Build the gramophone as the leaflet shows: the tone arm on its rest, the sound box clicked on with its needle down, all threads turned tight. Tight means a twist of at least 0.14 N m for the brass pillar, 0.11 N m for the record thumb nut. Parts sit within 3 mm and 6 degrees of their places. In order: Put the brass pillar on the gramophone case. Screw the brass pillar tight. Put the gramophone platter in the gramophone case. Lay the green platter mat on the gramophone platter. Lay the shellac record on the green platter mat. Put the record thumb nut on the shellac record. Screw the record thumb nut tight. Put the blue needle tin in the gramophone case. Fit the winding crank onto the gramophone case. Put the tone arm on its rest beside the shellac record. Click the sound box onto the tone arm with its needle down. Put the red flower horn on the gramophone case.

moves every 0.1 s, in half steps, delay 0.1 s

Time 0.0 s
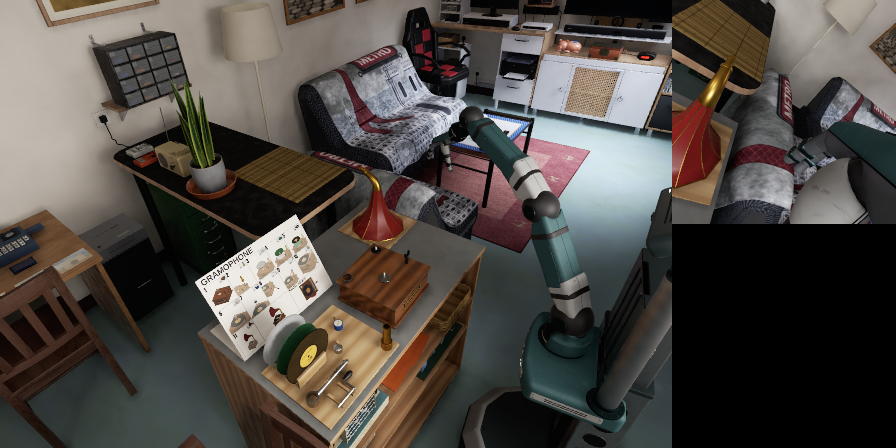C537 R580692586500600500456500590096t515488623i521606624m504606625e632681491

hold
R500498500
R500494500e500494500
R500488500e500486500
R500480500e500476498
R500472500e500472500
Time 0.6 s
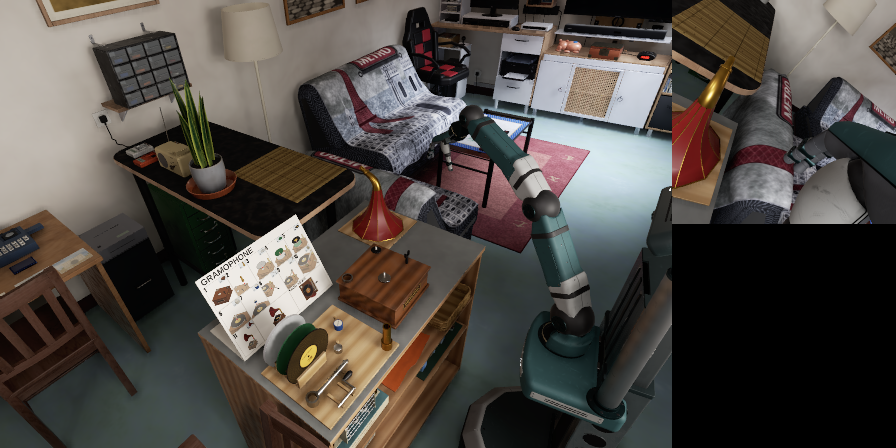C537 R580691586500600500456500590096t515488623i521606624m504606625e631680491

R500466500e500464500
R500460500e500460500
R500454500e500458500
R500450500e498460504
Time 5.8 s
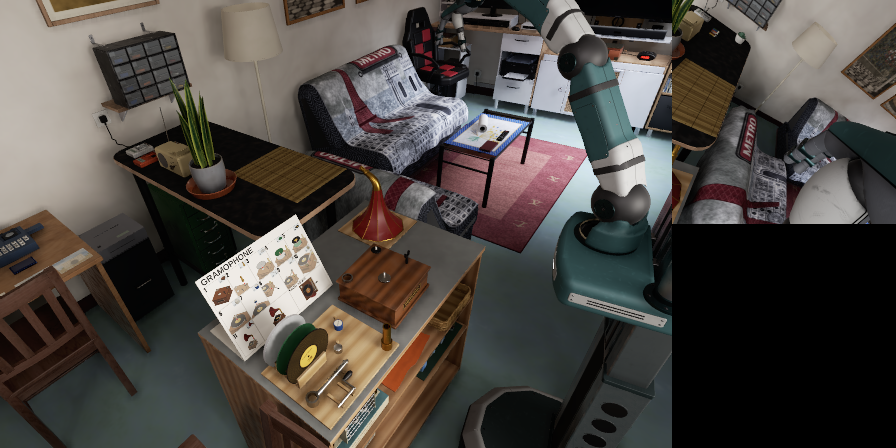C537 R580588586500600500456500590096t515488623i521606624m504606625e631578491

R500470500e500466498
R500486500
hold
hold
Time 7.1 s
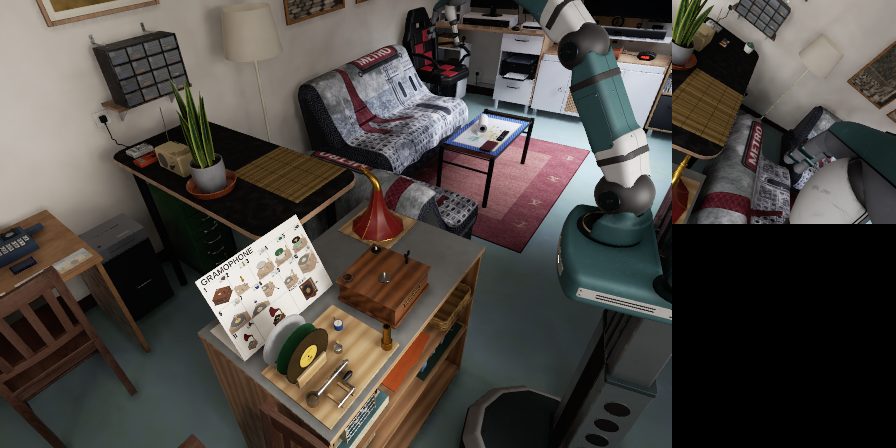C537 R572583581500600500450500587096t515488623i521606624m504606625e629571489

B500500541
B500500547
B500500553
B500500557
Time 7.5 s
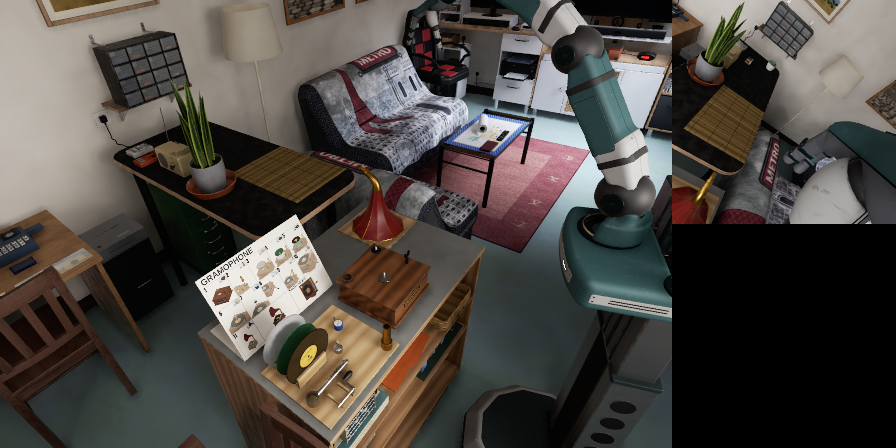C537 R555583568500600500440500580096t515488623i521606624m504606625e624571484

B500500561
R500500498 B500500566
B500500571
R498498498 B500500574
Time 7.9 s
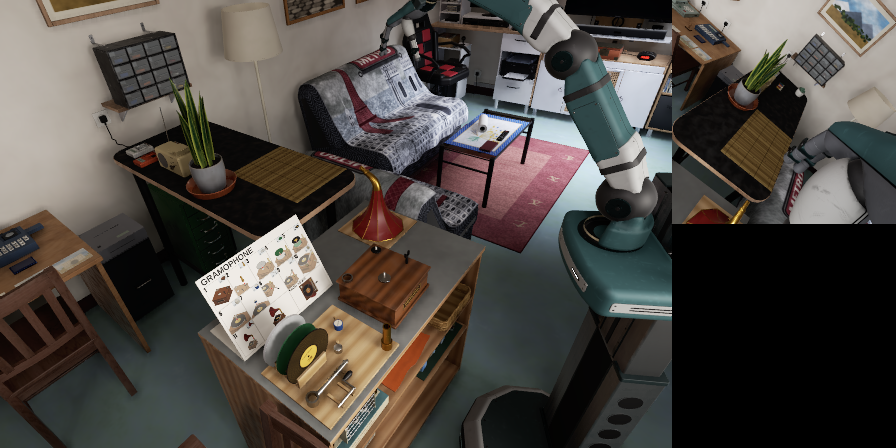C537 R533583545500600500426500567096t515488623i521606624m504606625e617571476

B500500576
R500500498 B500500580
B500500583
B500500585
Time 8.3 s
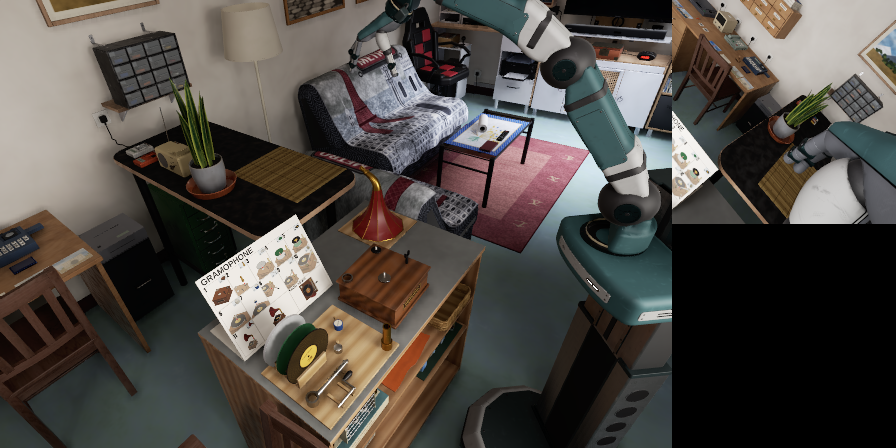C537 R513583512500600500413500549096t515488623i521606624m504606625e610571465

B500500586
B500500588
B500500588
B500500590
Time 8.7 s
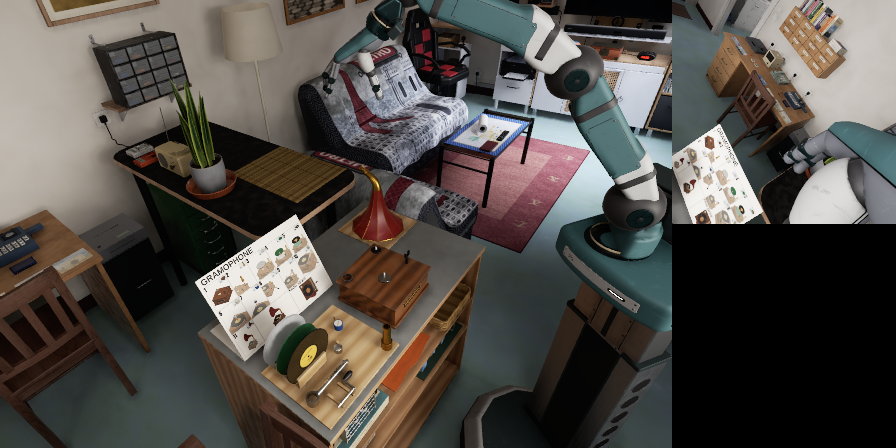C537 R500583472500600500403500526096t515488623i521606624m504606625e606571450

B500500589
B500500589
B500500589
B500500587
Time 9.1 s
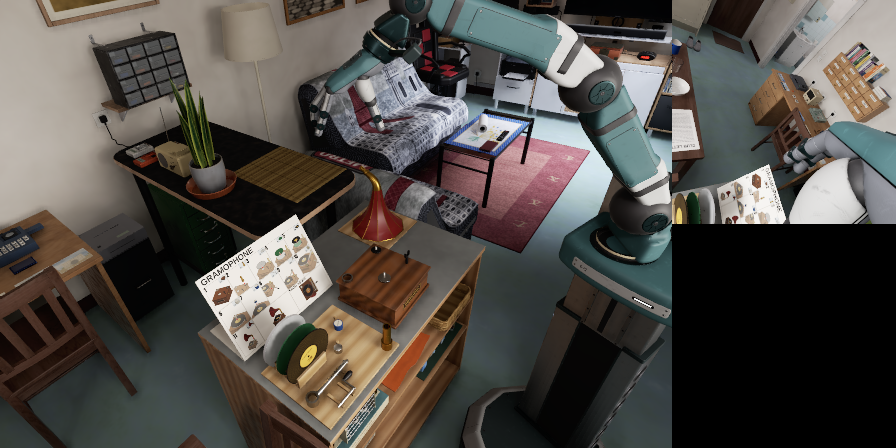C537 R498583428500600500400500500096t515488623i521606624m504606625e606571434

B500500585
B500500584
B500500581
B500500579
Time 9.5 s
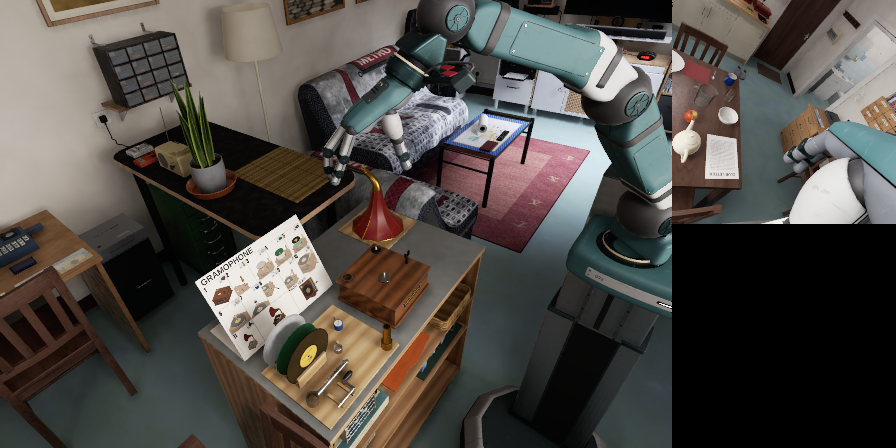C537 R506583387500600500403500475096t515488623i521606624m504606625e609571419

B500500574
B500500571
B500500567
B500500563
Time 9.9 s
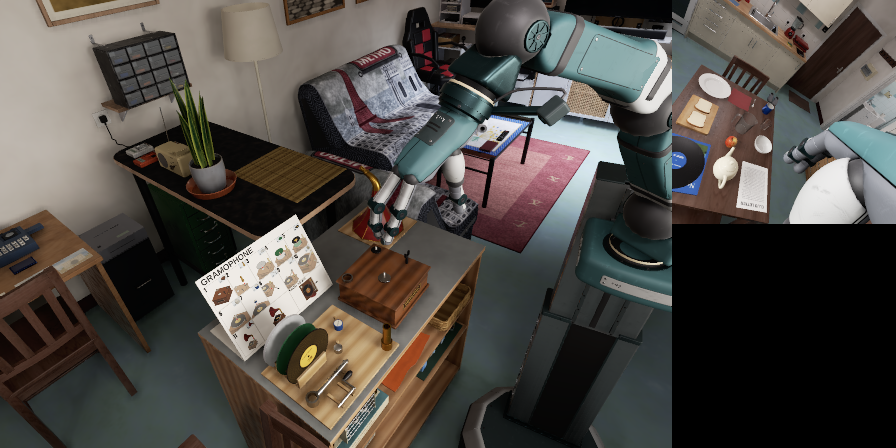C537 R521583354500600500411500455096t515488623i521606624m504606625e615571407

R500500500 B500500558
B500500553
R498500500 B500500549
B500500543
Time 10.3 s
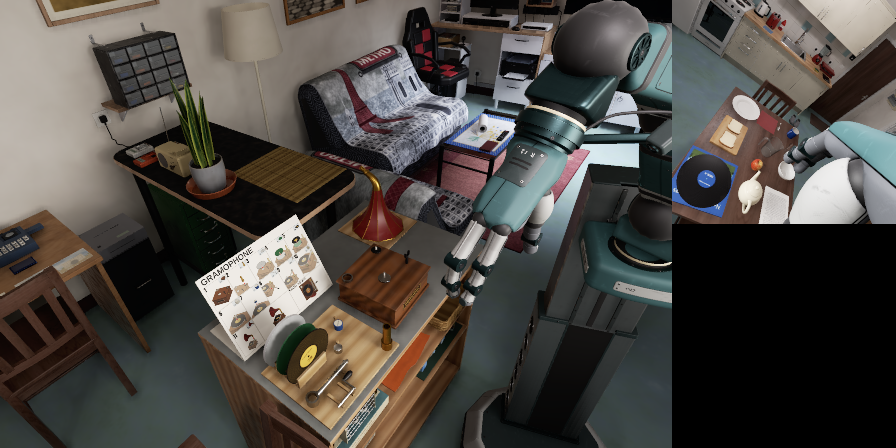C537 R537583331500600500419500441096t515488623i521606624m504606625e622571399

B500500537
R500500502 B500500532
B500500526
B500500520
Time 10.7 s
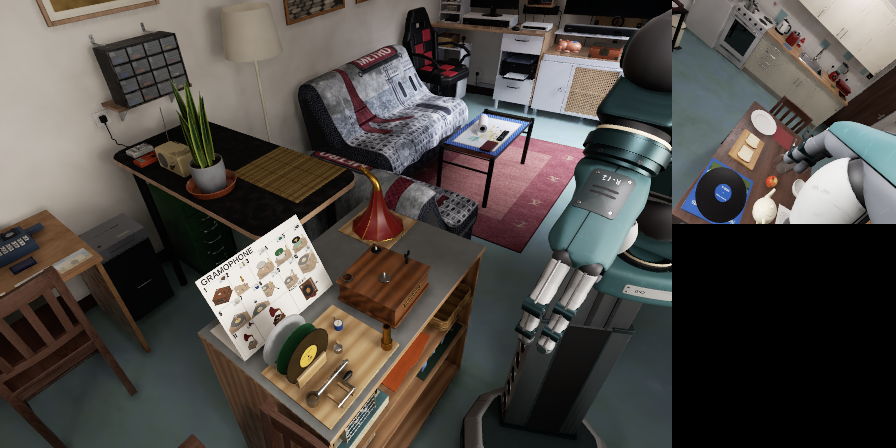C537 R549583319500600500426500433096t515488623i521606624m504606625e626571394

B500500514
R498500500 B500500508
B500500502
B501500495
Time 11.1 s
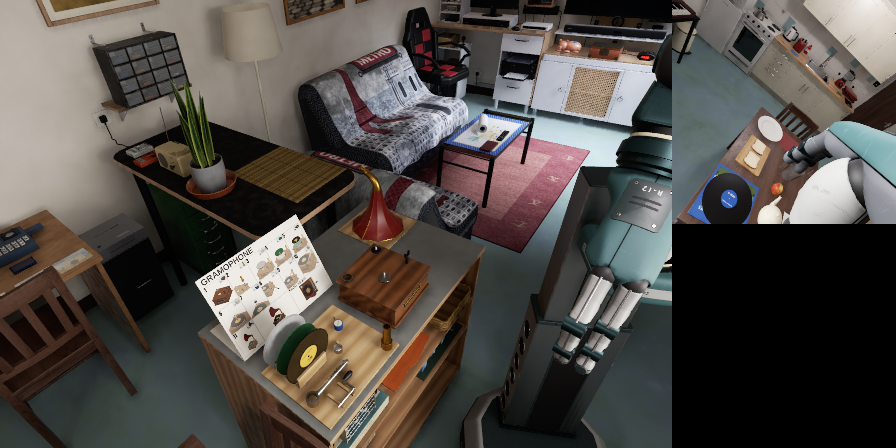C537 R554583315500600500428500430096t515488623i521606624m504606625e629571393

B502500489
B502500483
B503500478
R498500502 B504500473
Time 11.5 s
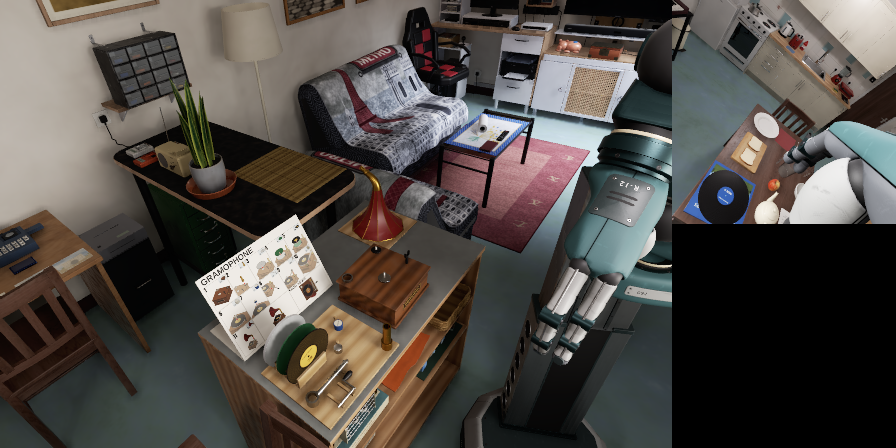C537 R549583318500600500426500433096t515488623i521606624m504606625e627571393

B505500467
R498500500 B505500462
B506500456
B507500452
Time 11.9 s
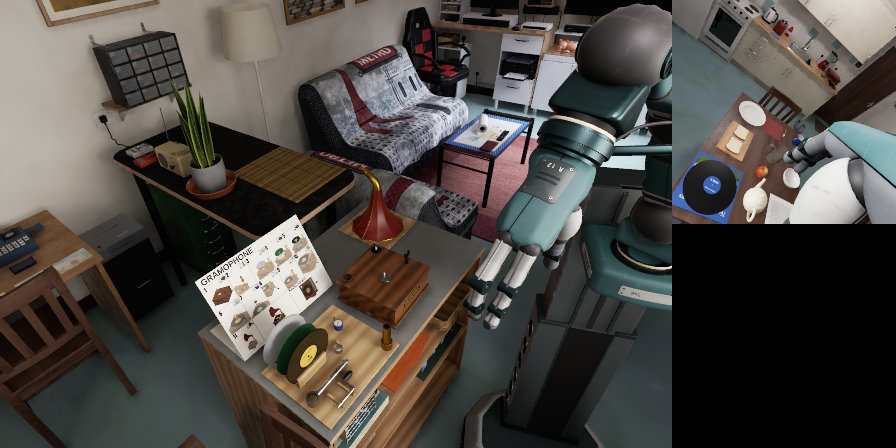C537 R537583328500600500420500440096t515488623i521606624m504606625e623571395

B508500447
B509500443
B510500438
R498500502 B510499434
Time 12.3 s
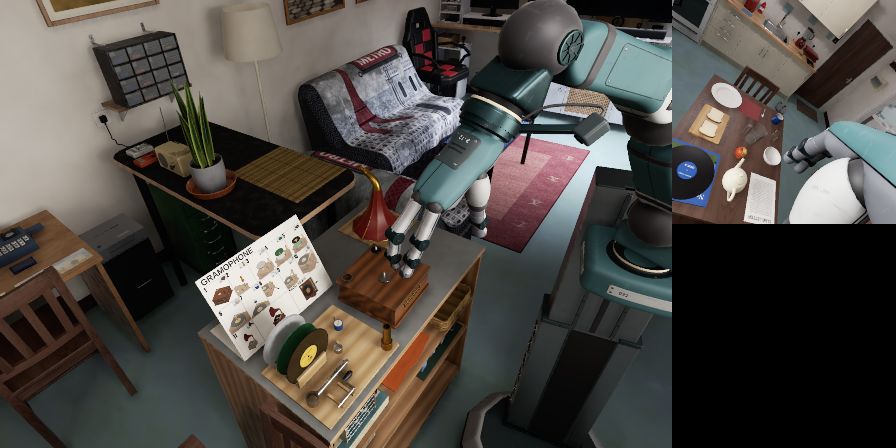C537 R520583347500600500411500454096t515488623i521606624m504606625e615571399

B510499430
B511499427
B512499424
B512499421
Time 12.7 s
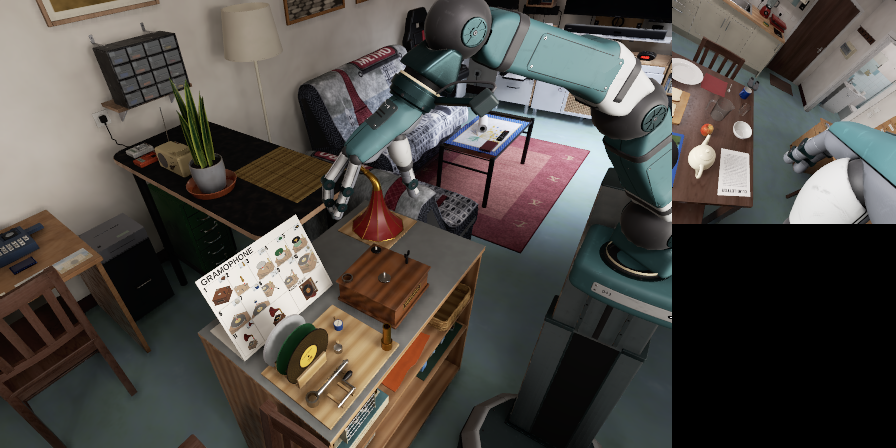C537 R502583375500600500404500473096t515488623i521606624m504606625e607571406

B512499418
B512499416
B513499414
R500500502 B513499412
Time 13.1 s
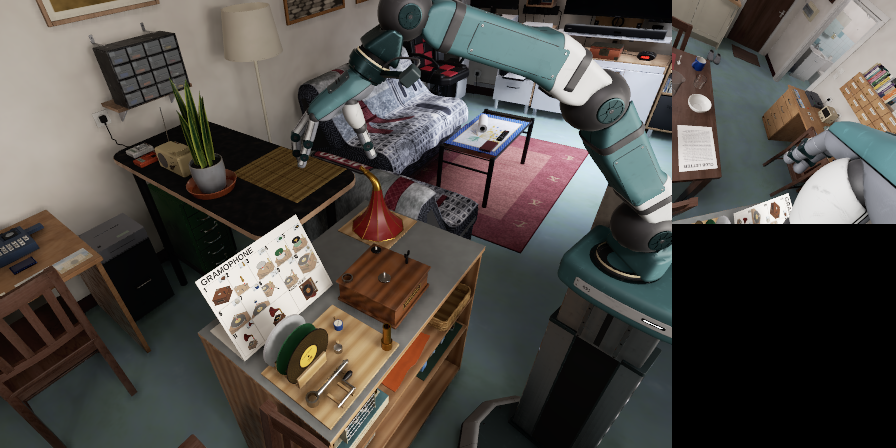C537 R490583410500600500400500497096t515488623i521606624m504606625e599571416

B513499411
B513499411
B514499411
B514499411
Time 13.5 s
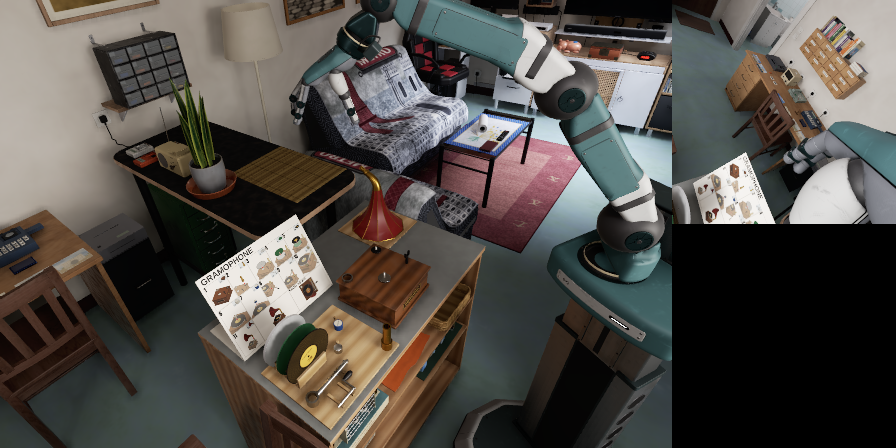C537 R486583451500600500403500522096t515488623i521606624m504606625e593571429

B513499410
B513499411
B513499412
B513499414
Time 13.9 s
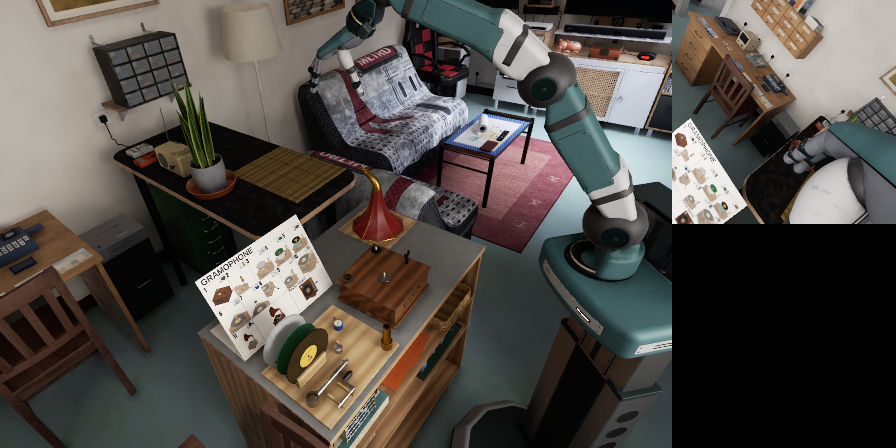C537 R493583492500600500412500547096t515488623i521606624m504606625e590571443

B513499415
B513499417
B512499421
B511499423
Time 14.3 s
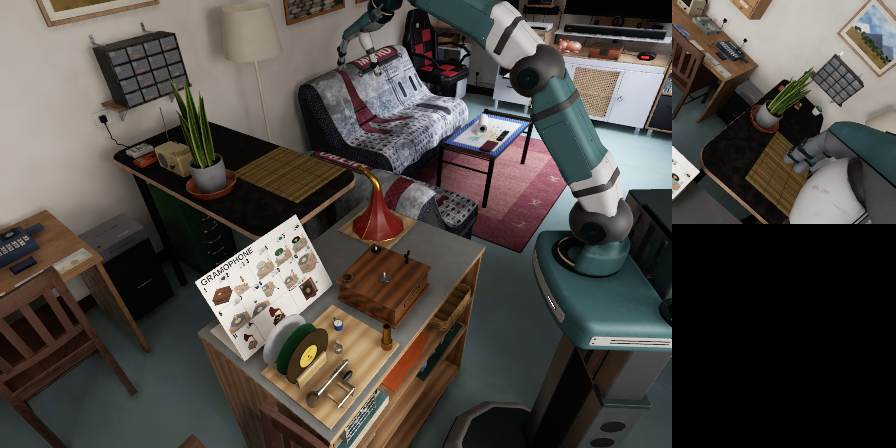C537 R509583527500600500426500567096t515488623i521606624m504606625e591571456

B511499426
B510499430
B510499433
R500500500 B509499438
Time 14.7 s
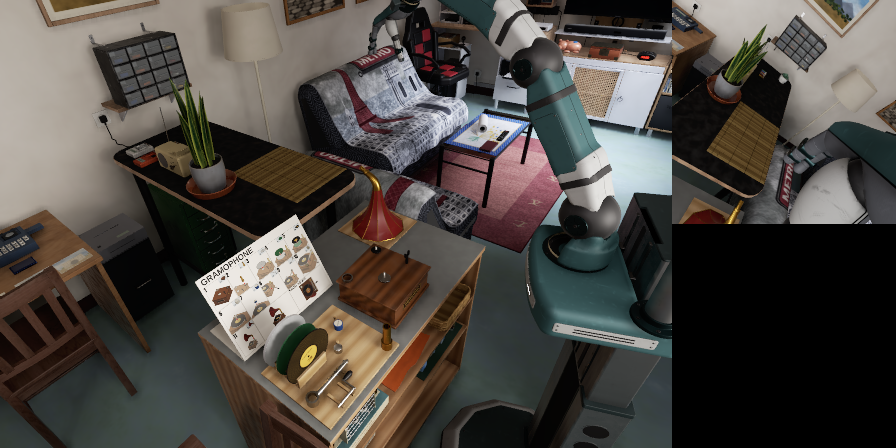C537 R530583554500600500441500581096t515488623i521606624m504606625e595571467

B509499442
B508499446
B508499451
R500500500 B507499456
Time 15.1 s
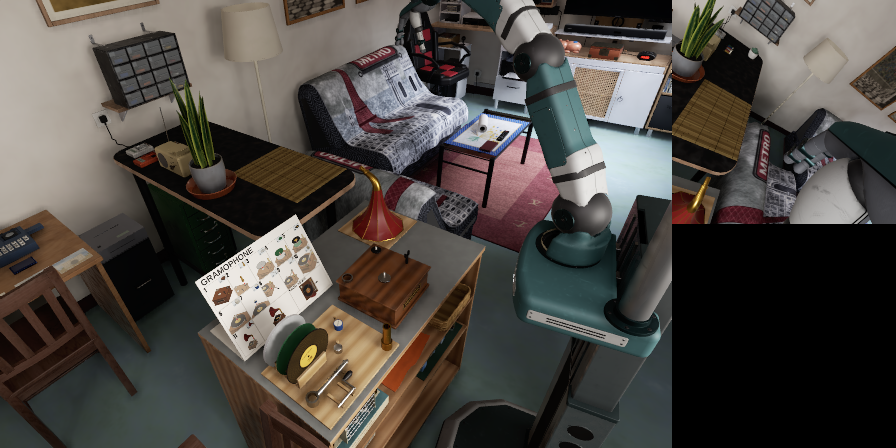C537 R549583572500600500456500590096t515488623i521606624m504606625e600571475

B506499461
R498500498 B504499467
B504499472
B503499478
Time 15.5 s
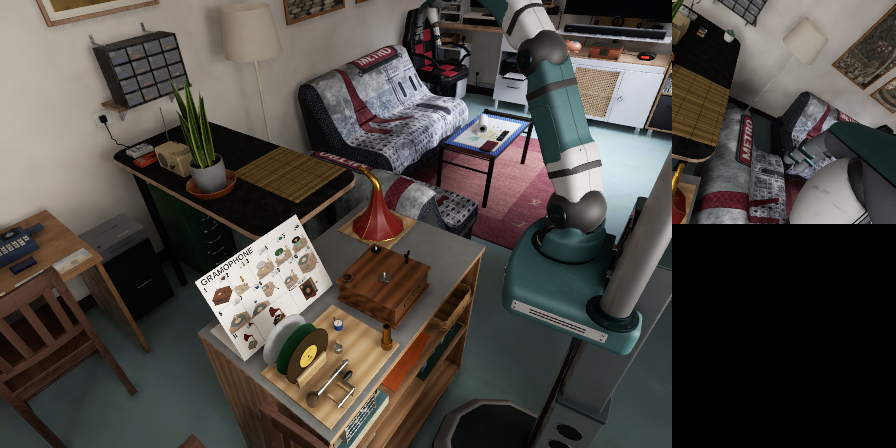C537 R563583581500600500466500594096t515488623i521606624m504606625e603571480

B503499483
R498500500 B502499489
B501499494
hold
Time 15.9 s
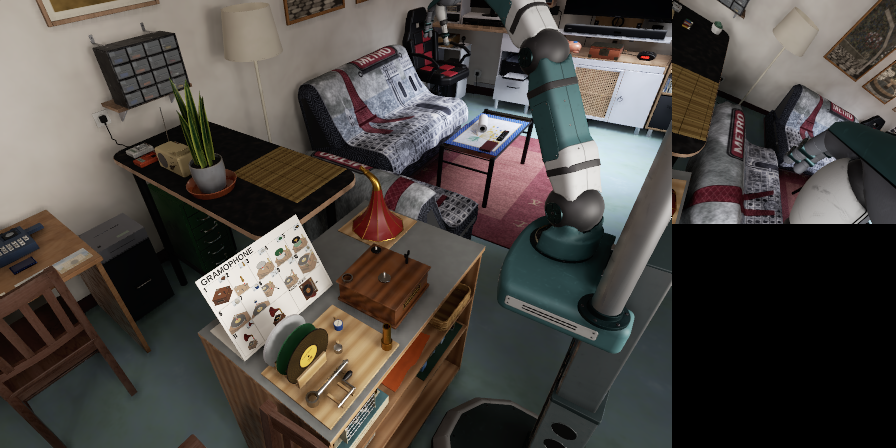C537 R569583585500600500470500595096t515488623i521606624m504606625e605571483

hold
hold
hold
B500500500
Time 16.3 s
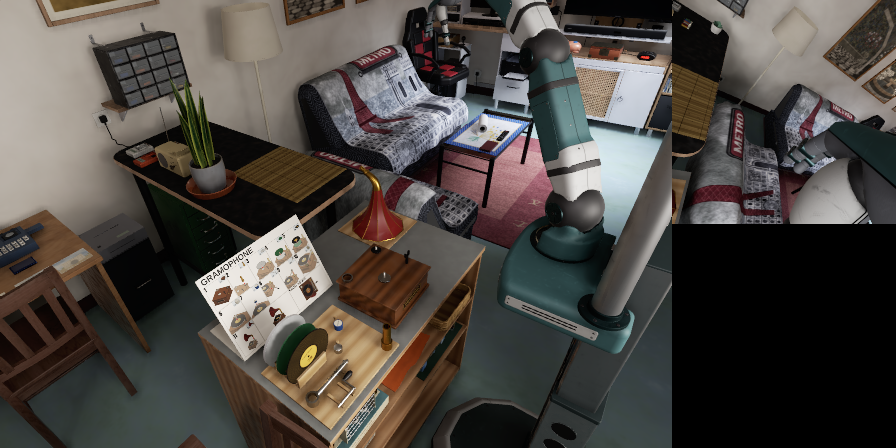C537 R569583585500600500470500595096t515488623i521606624m504606625e605571483

hold
Ri501500500
Ri502500500m501500500
Ri502500500m502500500
Rm502500500
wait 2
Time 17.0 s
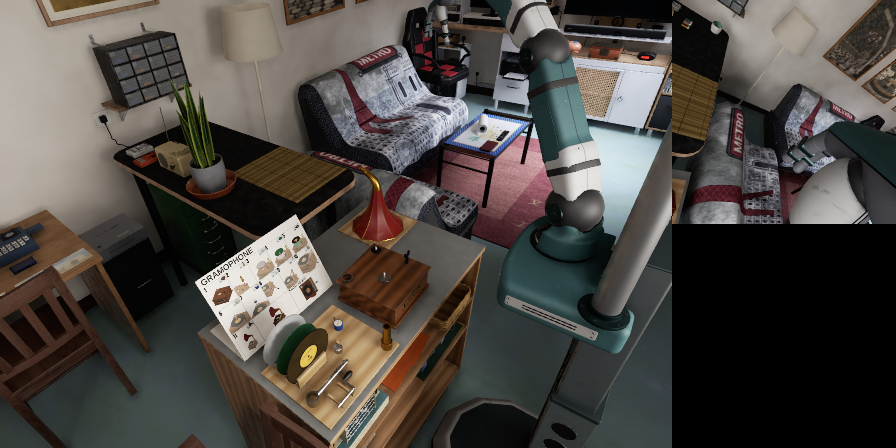C537 R569583585500600500470500595096t515488623i523605624m506606625e605571483

hold
R497510492500498500500
R492522481500496498500t500501500i500498501
R485540463502492498500i501499501m500498500
R479558446504488498500t500503501i500497501m501500500
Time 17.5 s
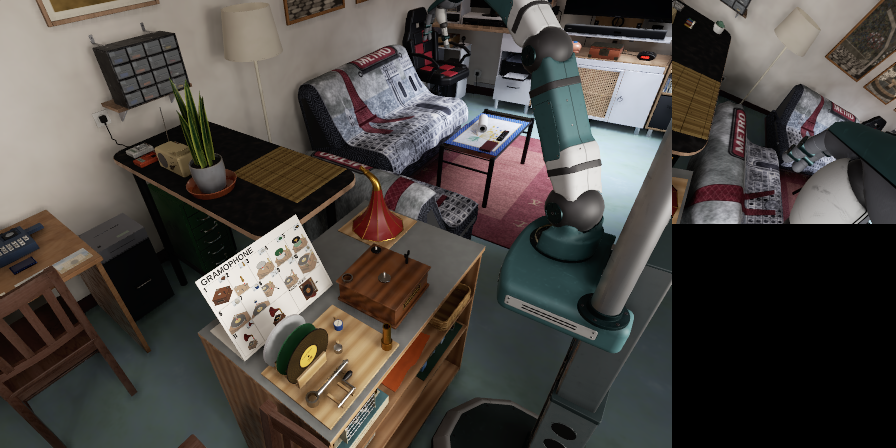C537 R569586583501600500469500595096t515488623i523605624m506606625e606569479

R474576430504484496500m500497500
R471588422504482496500t500503501i500498500m500496500
R469596418502480496500t500508502m500497500
R467598416502480496500t500503500i501500499m500496500
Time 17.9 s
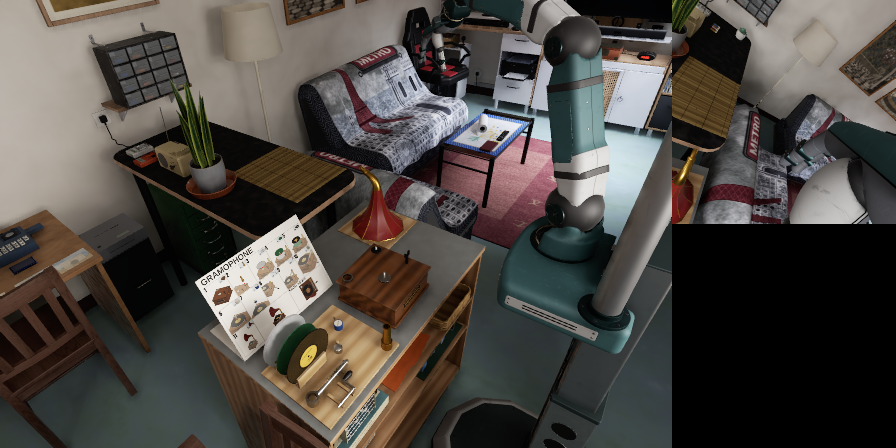C537 R564601570503600503459499591096t515491624i523600626m506603625e610561462

R465598417502478496500i501501499
R465596417504478496500t500501499i500502498m500496500
R465596417504478496500i500503498m500497500
R467596414502478496500t500503500i500504498m500496500
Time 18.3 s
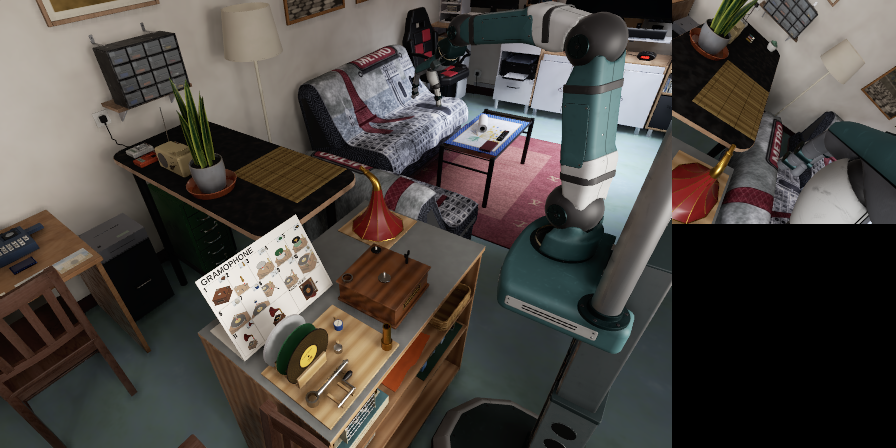C537 R557621553506600507445498584087t515495624i524595627m506599625e613558450

R465596415502476496500i500504498
R465596417504474496500t500506501i500507498
R465596417504474496500t500518501i500501500m500493500
R465596415504474496500t500503500i501498498m500496500
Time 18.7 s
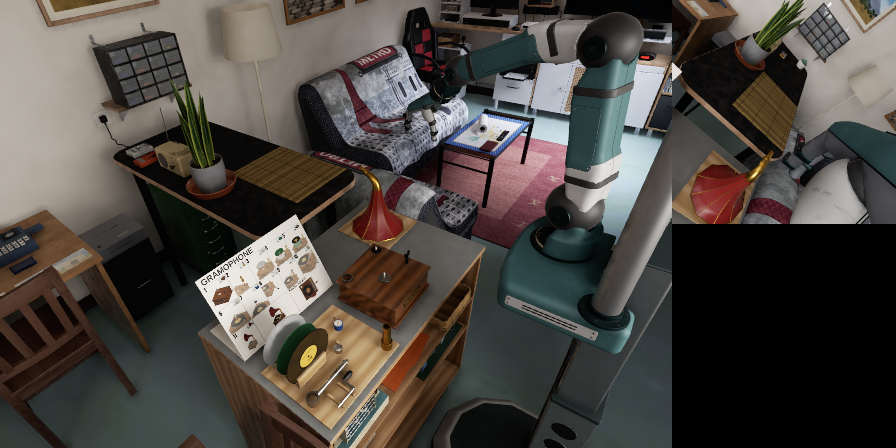C537 R551641536508599511431498573082t515499624i523595627m506596625e615557444

R465596415504474496500i501496498
R465596415504472498500t500495499i501496498m500499500
R465596415504472498500t500507500i500504500m500495500
R465596415504472498500t500518499i499500501m500490499
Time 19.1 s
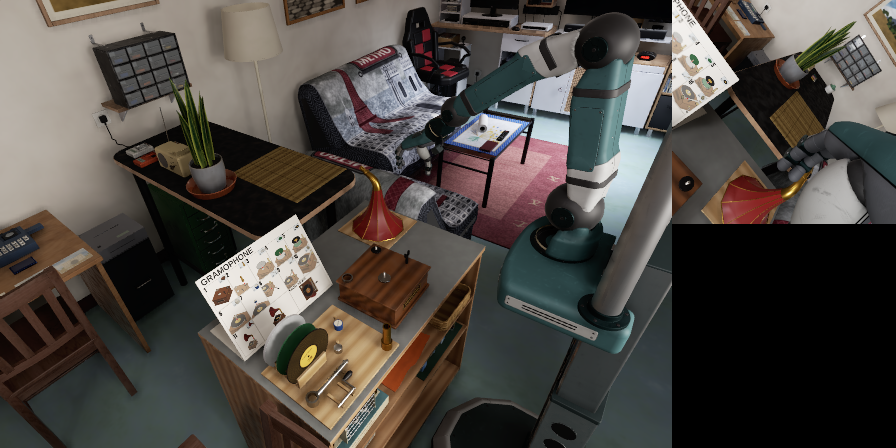C537 R545661520508598516419498558073t515503625i524592625m506591625e613557444

R465596413504470498500t500502500i500497500m500499500
R465598413504470498500t500508500i500488500m500496500
R465596413504468498500t500493500i500499499m500502500
R465596413506468498500t500497500i500498499m500499500
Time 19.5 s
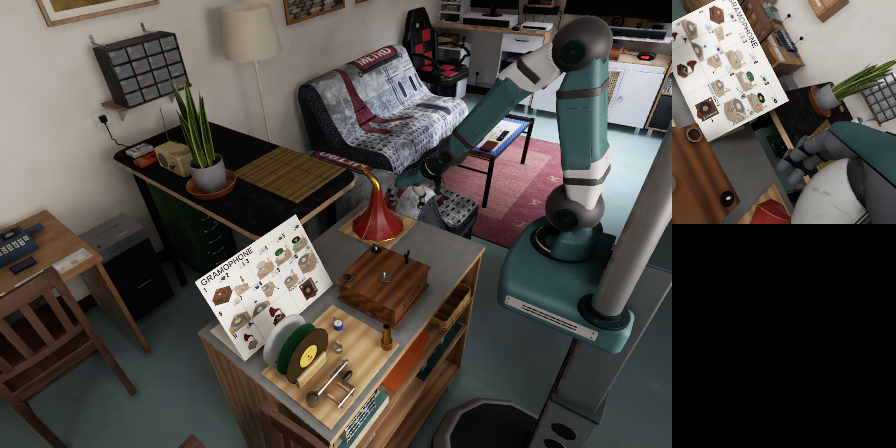C537 R538681503507598521408498540060t515513625i524588626m506586625e604559450

R467598412506468500500i500498499
R465598413504468500500t499500500m500497500
R467598412504468500500t500503500i500499500m500499500
R465598413506466500500t500511499i500497500m500495499
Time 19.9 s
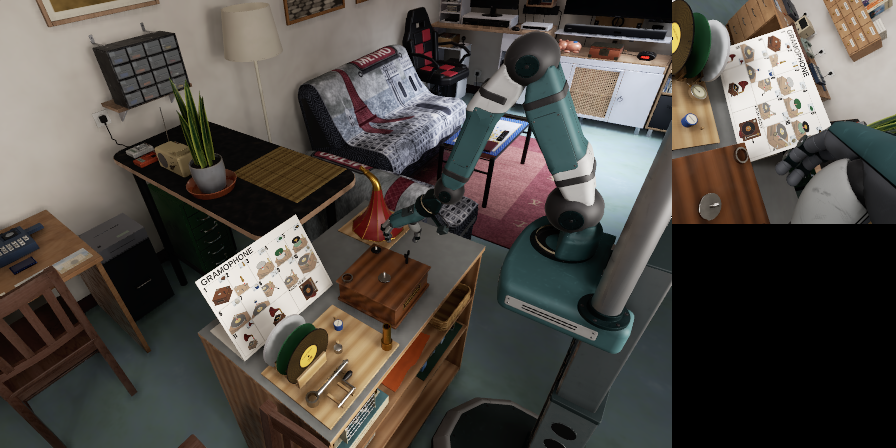C537 R532701486503596526402499517060t515510625i524585625m506585625e584567457

R467598410506466500500t500504500i500496500m500497500
R467598410504466500500t501513498i500490500m500492499
R467598410504466500500t500501500i500498500m500499500
R469596414506468501500t500508499i500496500m500496500
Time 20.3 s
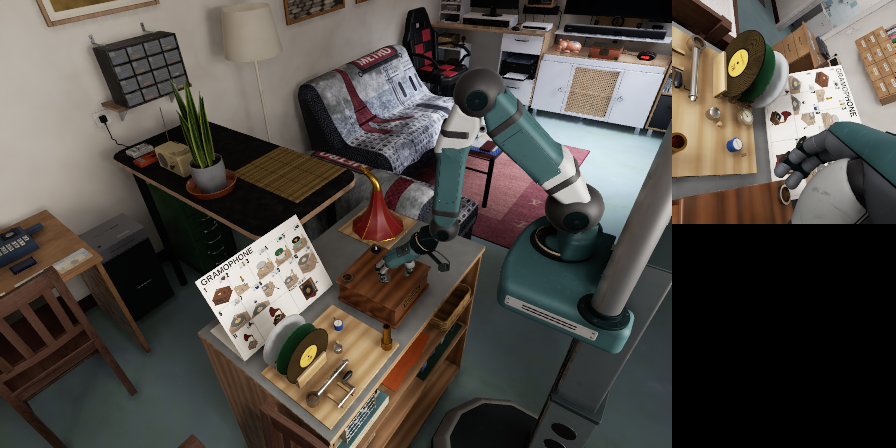C537 R525721469497595531400499493047t515518624i524580625m506580625e562582456

R471588422504470502500t499494501i500500501m500500501
R476574432504476502500t500495501i500499501
R484552449502482502500
R489532467500488500500t500498500i500499499
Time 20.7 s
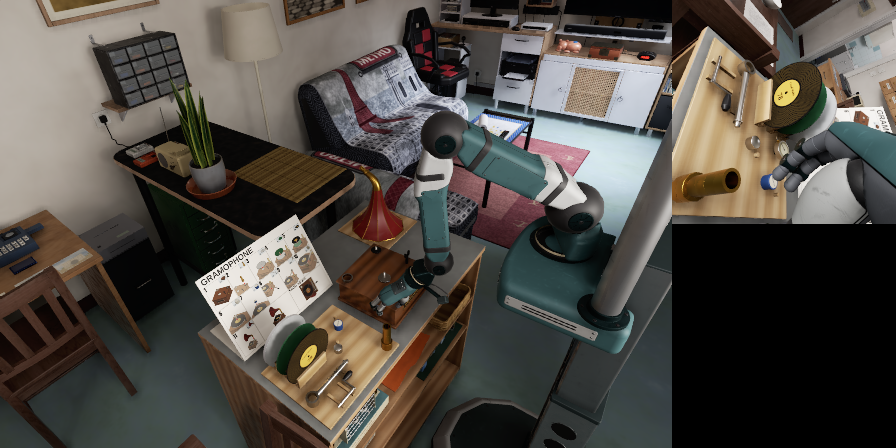C537 R519739454491594533404500473044t515518624i524578626m506577625e546600449

R495516482500494500500
hold
hold
hold
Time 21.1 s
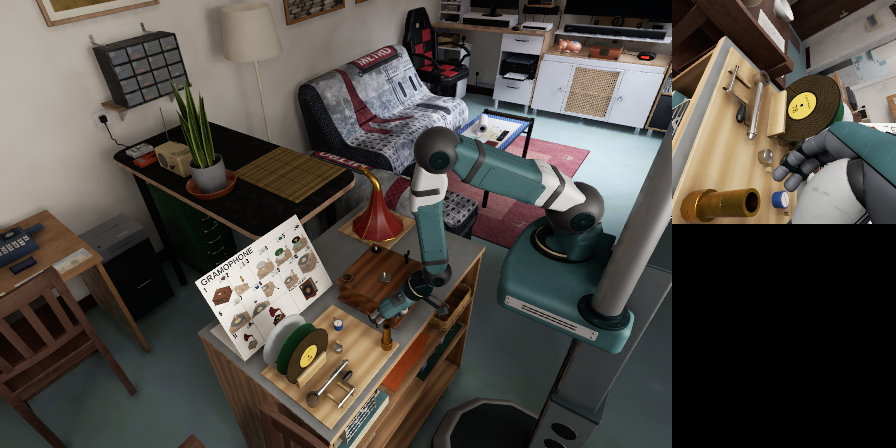C537 R518744450489593534405500467046t515516624i524577625m506578625e543605446

R498504498
R496512496
R496520498
R498524498
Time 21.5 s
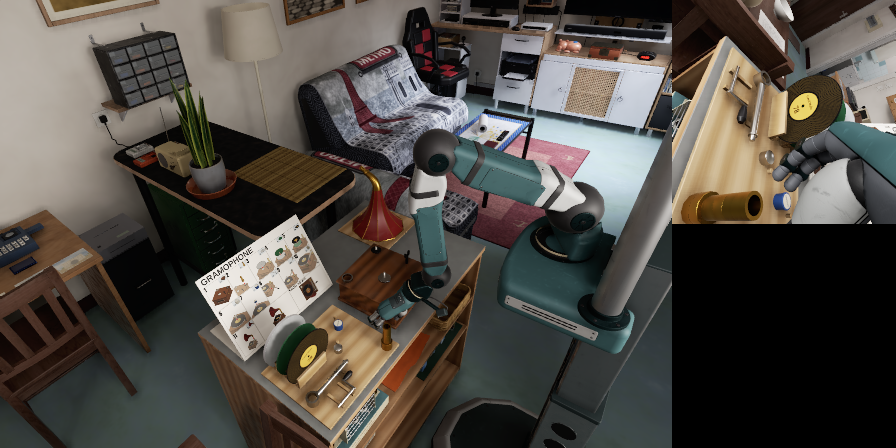C537 R517746449489594533405500467046t515516624i524577625m506578625e542606445

R498530500
R500534500
R500528500
R500518500
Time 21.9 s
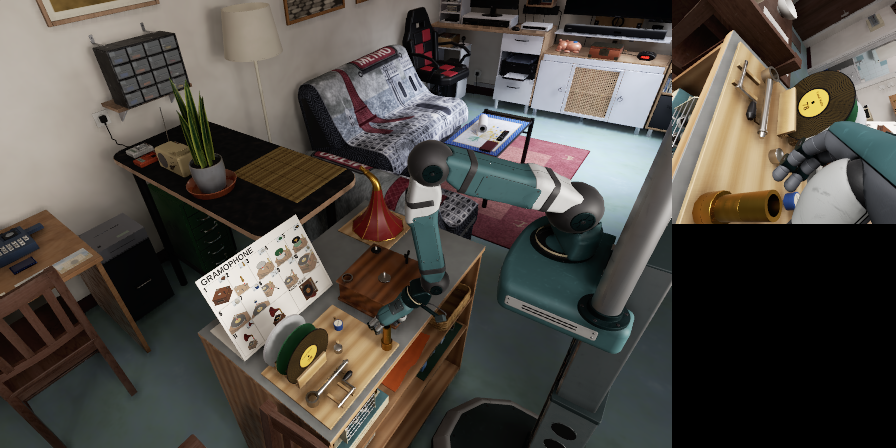C537 R517752449489594533405500467046t515516624i524577625m506578625e540613445

R500508500
R500502500
hold
Rt500505500i500496500m500495500
hold
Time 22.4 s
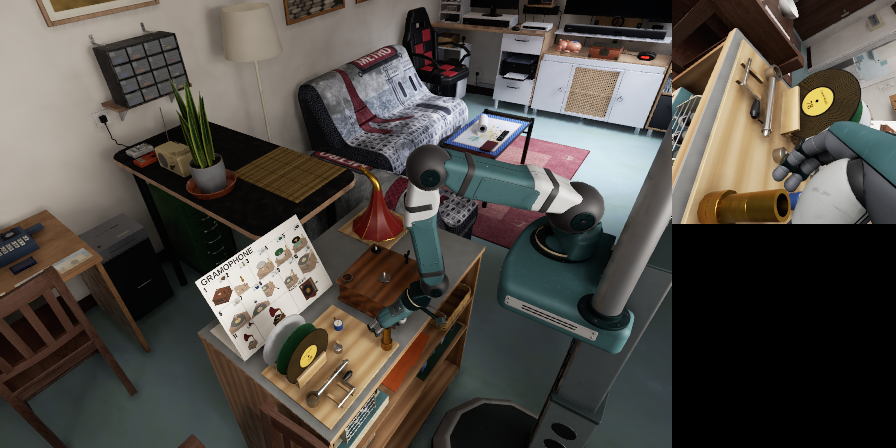C537 R517754449488594533405500467046t515517624i524577625m506578625e539615446

Rt500505500i500496500m500495500
Rt500504500i500496500m500495500
Rt500504500i500496500m500495500
Rt500504500i500496500m500495500
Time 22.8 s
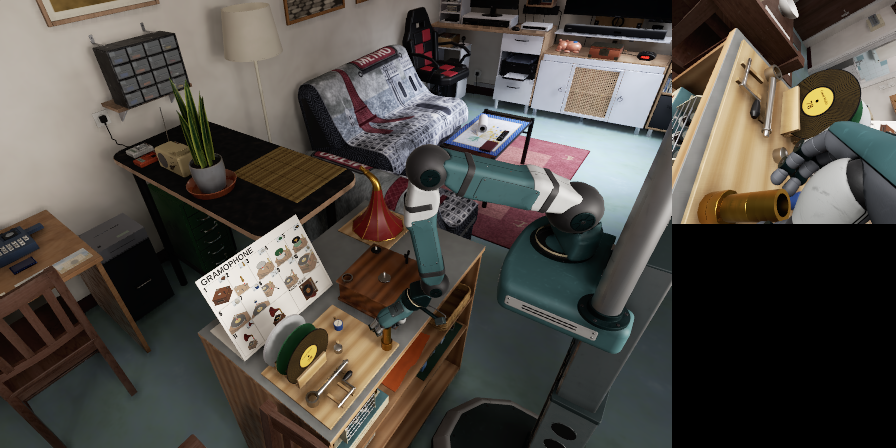C537 R517754449489594533405500467034t515522625i524571625m506571625e539615446

Rt500505500i500496500m500495500
Rt500505500i500496500m500495500
Rt500505500i500496500m500495500
Rt500499500i500496501m500495500
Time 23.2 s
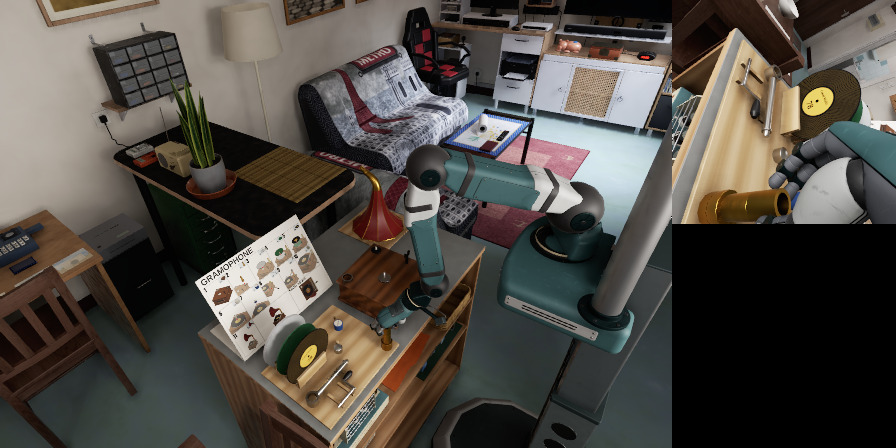C537 R517754449489594533405500467023t515527625i524566625m506564625e539615446

Ri500496501m500498500
Ri500495500m500501500
Rt500503499i500498499m500499499
Rt501513497i499495498m500494498
Rt502521494i499491497m500490496
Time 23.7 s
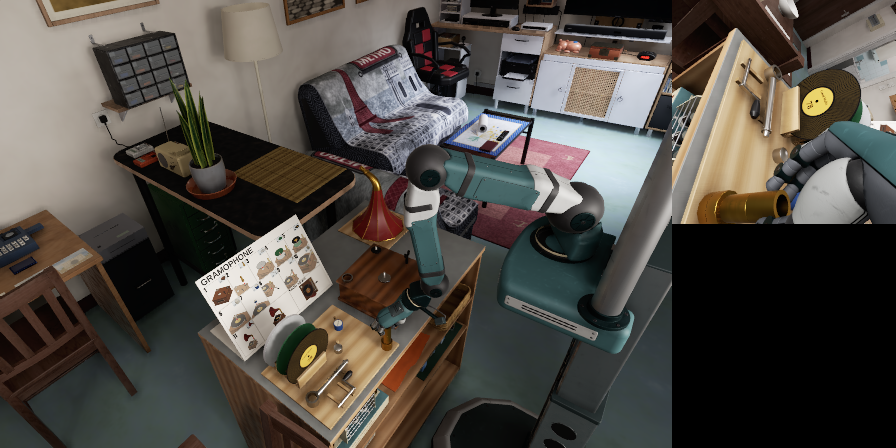C537 R517753449488594533405500467022t515526625i524562626m506563625e539615446

Rt502521494i498490497
Rt501519495
hold
R500500500
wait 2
R500488500
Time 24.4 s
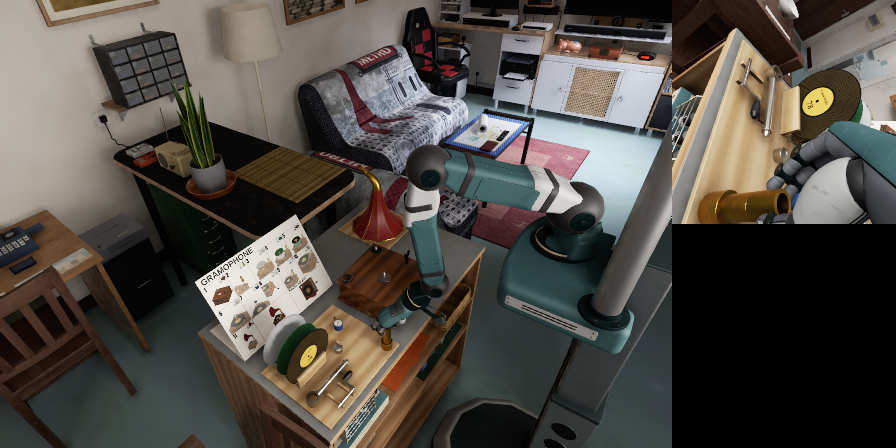C537 R517754449489594533405500467018t515529624i524562625m507561625e539615445

R500474500
R500458500t502519494m499491496
R502448500t501518494
R500432500t502520493i499489496m499490495
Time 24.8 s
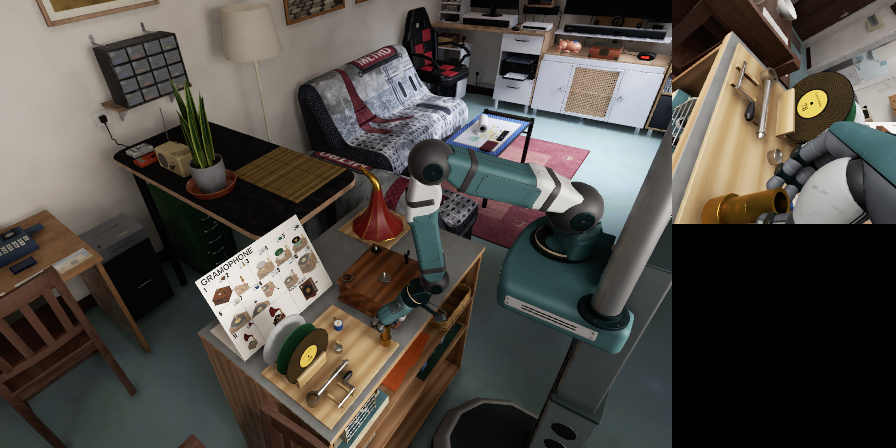C537 R517749449488594533405500467018t515529624i524562626m507561625e541610445

R500418500t502523492i498488496m499489495
R500406504t502525491i498487495m499488494
R503402510500502500500
R500414526500508500500m500488495
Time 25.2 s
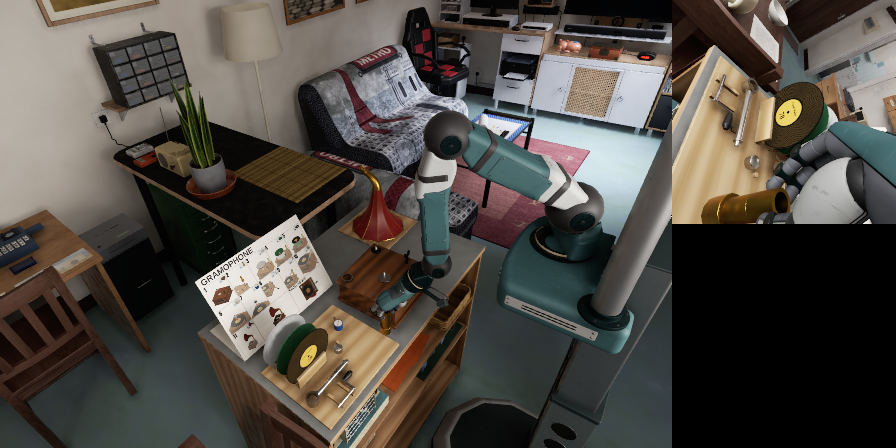C537 R517733449488594533405500467017t515529624i524562625m506561625e549594444

R500434546500512500500
R498462574500520500500
R496480595500524500500
R497492609500528500500
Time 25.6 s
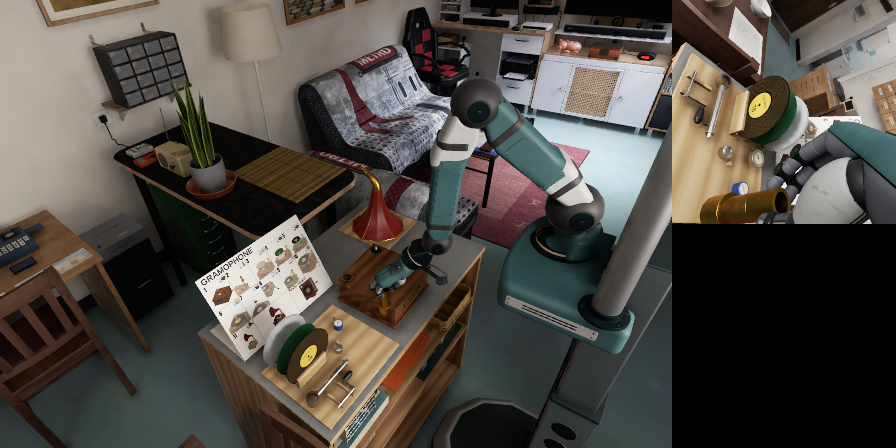C537 R517719458491594534403499476017t515529624i524562625m506561625e561581448

R497496613500528500500
R500498616502526500500
R500498616502526500500
R500498616500526500500
